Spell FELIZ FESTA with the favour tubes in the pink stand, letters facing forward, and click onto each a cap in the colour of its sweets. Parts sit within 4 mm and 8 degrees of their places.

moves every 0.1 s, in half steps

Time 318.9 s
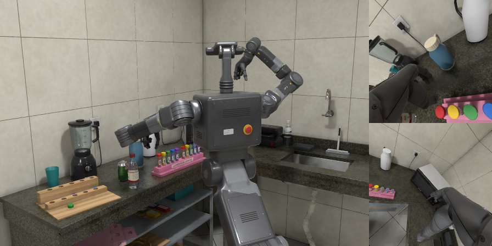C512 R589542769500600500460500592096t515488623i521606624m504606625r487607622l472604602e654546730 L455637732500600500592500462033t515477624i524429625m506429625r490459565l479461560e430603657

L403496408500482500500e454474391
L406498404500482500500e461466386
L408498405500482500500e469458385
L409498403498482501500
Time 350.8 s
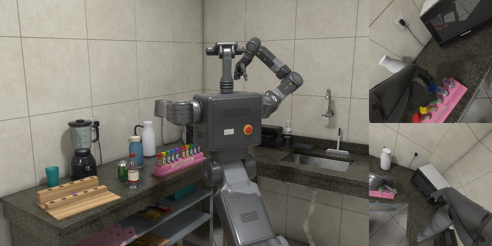C512 R589542769500600500460500592096t515488623i521606624m504606625r487607622l472604602e654546730 L519637783500600500548500412019t515471624i523437625m506437625r490457556l478458551e474577706

L498520501501500497500e504534499
L497528499e503540497
L497524499e506536498
L499522498e506528498
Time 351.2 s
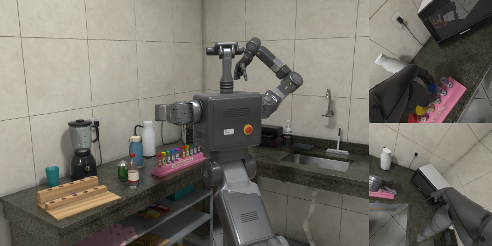C512 R589542769500600500460500592096t515488623i521606624m504606625r487607622l472604602e654546730 L519642784501600500548500412019t515471624i523437625m506437625r490457556l478458551e474583705

L501518497e506524498
L500510496e506518500
L499502496e504508500
hold
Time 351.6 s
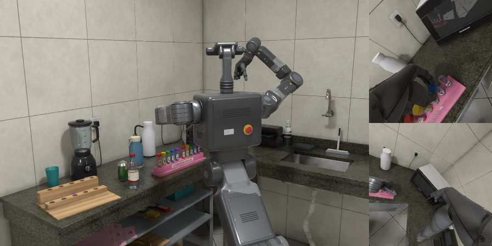C512 R589542769500600500460500592096t515488623i521606624m504606625r487607622l472604602e654546730 L519644784501600500548500412019t515471624i523437625m506437625r490457556l478458551e475587704

hold
L497500499501500502500t500492498i500504499m500503499
L497502499t500499500i500501500m500501500
Lt500501500i500499500m500499500
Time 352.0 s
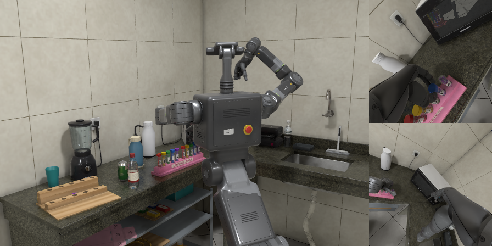C512 R589542769500600500460500592096t515488623i521606624m504606625r487607622l472604602e654546730 L519645784500600500548500412021t515472624i524436626m506437626r490457556l478458551e475587705

Lt500501500i499498500m500498500
Lt500502500i500497500m500498500
L497496497t500502500i500497500m500497500
L491482495t500503500m500497500
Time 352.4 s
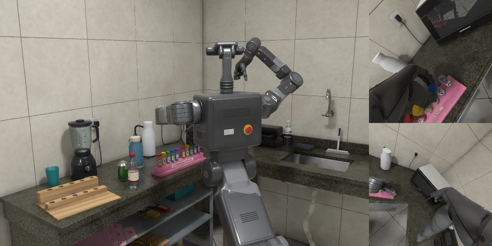C512 R589542769500600500460500592096t515488623i521606624m504606625r487607622l472604602e654546730 L519645784500600500548500412025t515474624i523433626m506434626r490457556l478458551e475587705

L488468492t500501500i500498500m500496500r500500503l501502502
L491470493i500498500r500501504l500501503
Lm500499500r500502507l501502506
L499496496
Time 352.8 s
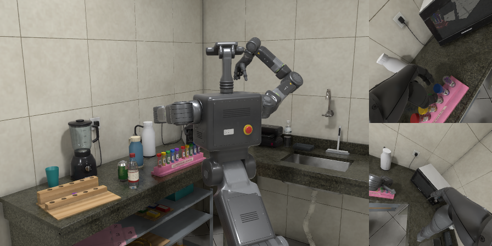C512 R589542769500600500460500592096t515488623i521606624m504606625r487607622l472604602e654546730 L517641783500600500548500412029t515475624i524431626m506431626r490459562l479460556e473585704

Lr500500503l500500503
Lr500500502l500500502
Lt500495500i500506500m500506500r500501503l500501502
Lt500496500
Lt500496501i500506500m500506500
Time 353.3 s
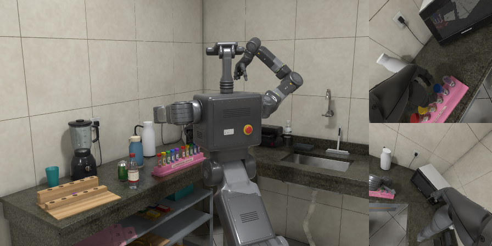C512 R589542769500600500460500592096t515488623i521606624m504606625r487607622l472604602e654546730 L517641783500600500548500412022t515472624i524435626m506435626r490460566l479461559e473585704

Lt500496500i500506499m500506499
Lt500496500i500506500m500506500
Lt500494500i500505500m500505500
Li500505500m500505500
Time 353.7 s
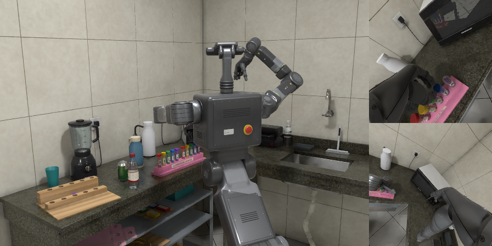C512 R589542769500600500460500592096t515488623i521606624m504606625r487607622l472604602e654546730 L517641783500600500548500412011t515467625i524442626m506442626r490460566l479461559e473585704

Lt500495500i500506500m500506500
Lt500494500i500506500m500505500
Lt500494500i500505500m500504500
L499500498t500494500
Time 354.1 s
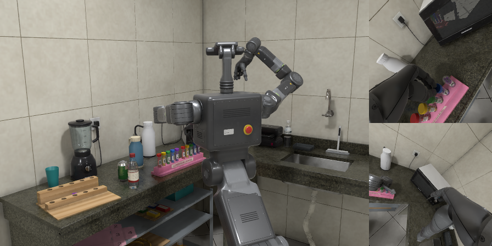C512 R589542769500600500460500592096t515488623i521606624m504606625r487607622l472604602e654546730 L517641783500600500548500412000t515461625i524448626m506448626r490460566l479461559e473585704

L499506498t500495499i499504499m500503499
L500514496t501488495i498506497m499506497r500499498l500499499
L498520494t501489496r500500497l501499497
L497526493t502481492i498509496m499509495r500500497
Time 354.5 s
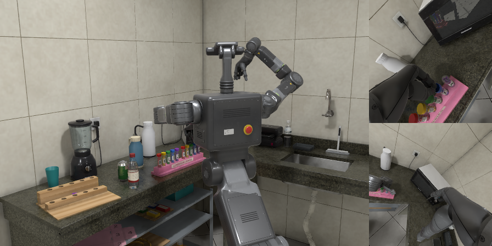C512 R589542769500600500460500592096t515488623i521606624m504606625r487607622l472604602e654546730 L517642783500600501548501412000t515458624i523450625m506450625r490460565l478461559e473586704

L495530493t504471485i496514493m499514491r500500497l501499497
L496534495r500500497
Li495512494r500500497l500500498
Li495508496m499513492r500500497l500500498
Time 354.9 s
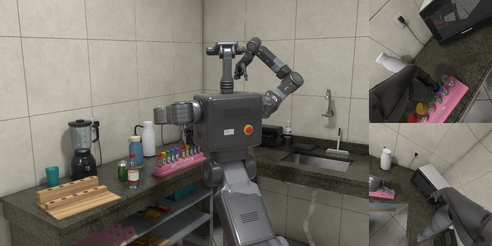C512 R589542768500600500460500592096t515488623i521606624m504606625r487607622l472604602e654546730 L517642783500600502548502412000t515451621i524456623m505451624r490460561l479460555e473587704

L498530494t504478488l500500498
Lr500499497l500499498
L498526494t504479489i498509496m498513493
L499510496t503489494i500501499m499505496r500500501l500500501
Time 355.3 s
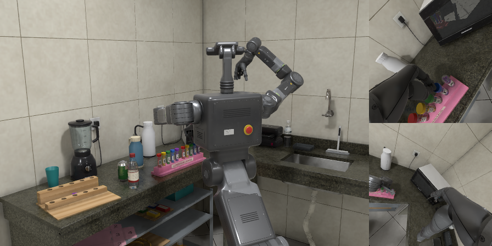C512 R589542768500600500460500592096t515488623i521606624m504606625r487607622l472604602e654546730 L517642783500600502548502412000t514451621i521455623m507450624r490459558l479459552e473587704

L500492500t501510501i502488502m500491500r500501504l501501504
L506488504t501521503i502479502m500485501l500501503
L511488506t501523504m500488501r499499505l501502503e516486509
Lt501523504i501488501m500487501r499499504l500502503
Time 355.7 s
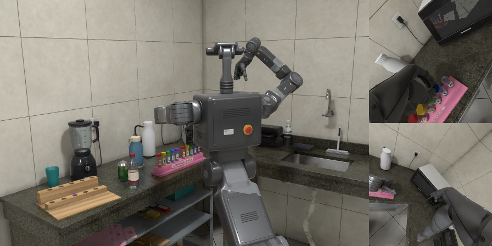C512 R589542769500600499460500592096t515488623i521606624m504606625r487607622l472604602e654546730 L518642783500600500548500412005t515461622i524441625m506440624r491460561l479460556e474585705

Li500492501
L499496496r500500502l500500502
Lt500502500
hold
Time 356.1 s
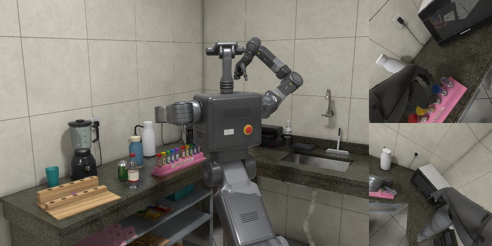C512 R589542769500600500460500592096t515488623i521606624m504606625r487607622l472604602e654546730 L519641784500600500548500412030t515476624i524430626m506430625r490460566l479462559e474585705

L499504498l500499501
L499514498
L499520498
L499518498
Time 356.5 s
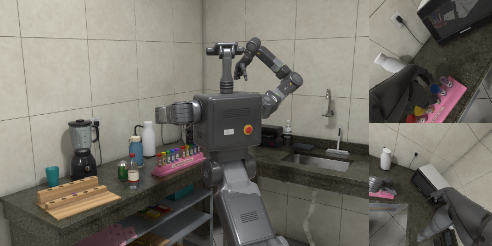C512 R589542769500600500460500592096t515488623i521606624m504606625r487607622l472604602e654546730 L519643784500600500548500412031t515476624i524430626m506430625r490460566l478461560e475586705

L499512498
hold
hold
hold
Lt500497500i500505499m500502500
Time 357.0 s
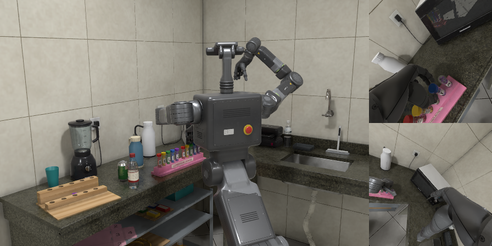C512 R589542769500600500460500592096t515488623i521606624m504606625r487607622l472604602e654546730 L519645784500600500548500412031t515476624i524430626m506430625r490460566l478461560e475587705

Lt500495500i500507499m500504500
hold
Lt500496500i500504500m500504500
Lt500501500i500499500m500502500
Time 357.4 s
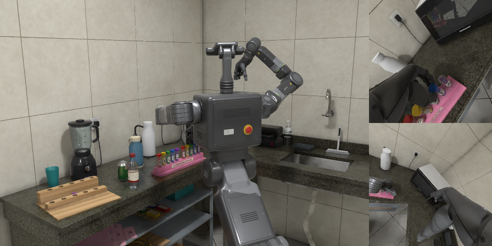C512 R589542769500600500460500592096t515488623i521606624m504606625r487607622l472604602e654546730 L519645784500600500548500412023t515473624i524436625m506434625r490460566l478461560e475587705

Lt501492498i499503499m500503499r500500499l501500499
Lt502484496i498507498m500505498r500500497l501500497
Lt502480494i498510497m500507497
Lt501484495r500500497l501500497
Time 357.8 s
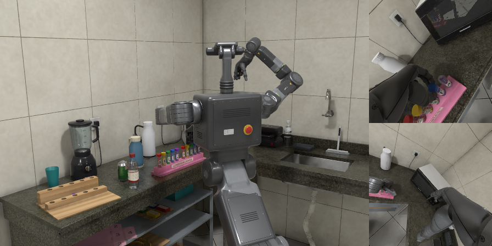C512 R589542769500600500460500592096t515488623i521606624m504606625r487607622l472604602e654546730 L519645784500600500548500412019t515470624i524435625m506436624r490460563l479461557e475587705

L501492497499498498500i499511497m500508497r500500497l501500497
L500486496t501486496m500507497
L500482496r500500497l500500498
L499484496t502486496i498509498m499506498l500500498
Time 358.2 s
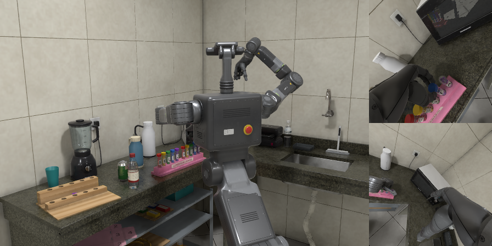C512 R589542769500600500460500592096t515488623i521606624m504606625r487607622l472604602e654546730 L519644784501600500549500413018t514470624i524436625m506437624r490460560l479461554e475586705

L499488498t502487496i498508498r500499497l500500498
Lt502488497m500505499l500499498
Lm500504499r500499498
Lt502489497i499507498r500499498
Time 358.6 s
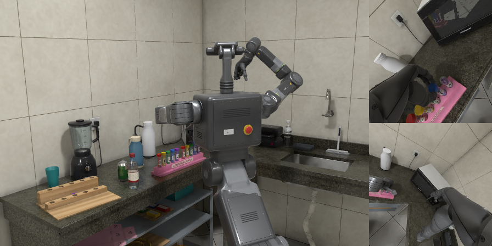C512 R589542769500600500460500592096t515488623i521606624m504606625r487607622l472604602e654546730 L519642784501600500549500413019t515470624i524436625m506437625r490459557l479460552e475586705

Lt502490497l500499499
L499500496m500503499r499499499
L499506496t501491498r499498499l500499499
L499512496501500502500i499506498
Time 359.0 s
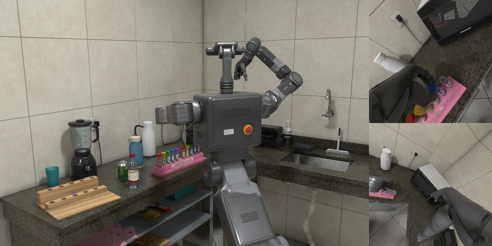C512 R589542769500600500460500592096t515488623i521606624m504606625r487607622l472604602e654546730 L519643784500600500549500413019t515471624i524436625m506437625r490457556l478459551e475586705

L499514498
L499510498
L499504498
hold
hold
